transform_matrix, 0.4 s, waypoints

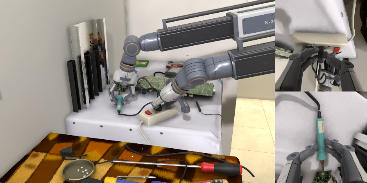R 648 -556 24, 16 -23 -96, 88 -42 24, 13, tips 0 -15 144, 12 15 146, -12 16 146. L 577 -367 62, 4 -71 -70, 100 9 -4, 7, tips 0 11 144, 12 -13 146, -12 -13 146. Camera 1073 388 489, -44 -81 -38, -87 49 -3
right matrix: 0.456 0.875 0.161 0.648 0.880 -0.417 -0.226 -0.556 -0.131 0.245 -0.961 0.024; gripper: 0.013; thumb: 0.000 -0.015 0.144; index: 0.012 0.015 0.146; middle: -0.012 0.016 0.146
left matrix: -0.088 0.995 0.037 0.577 0.696 0.088 -0.713 -0.367 -0.713 -0.037 -0.700 0.062; gripper: 0.007; thumb: 0.000 0.011 0.144; index: 0.012 -0.013 0.146; middle: -0.012 -0.013 0.146

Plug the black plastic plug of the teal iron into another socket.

right matrix: 0.456 0.875 0.161 0.648 0.880 -0.417 -0.226 -0.556 -0.130 0.244 -0.961 0.024; gripper: 0.000; thumb: 0.000 -0.003 0.139; index: 0.012 0.006 0.143; middle: -0.012 0.007 0.142
left matrix: -0.087 0.996 0.037 0.576 0.696 0.087 -0.713 -0.369 -0.713 -0.037 -0.701 0.055; gripper: 0.000; thumb: 0.000 -0.021 0.123; index: 0.012 0.014 0.132; middle: -0.012 0.014 0.132
